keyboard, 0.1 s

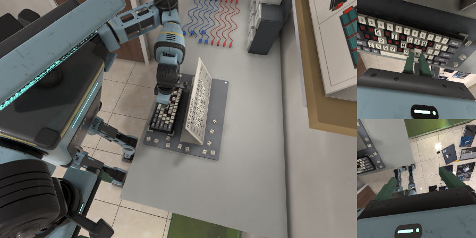R -188 435 16, 0 100 0, -24 0 -97, 110. L -74 700 453, -13 99 3, -23 0 -97, 14. Base. Camera 770, -1 88 47, 100 1 0

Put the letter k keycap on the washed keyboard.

L> f2 x5
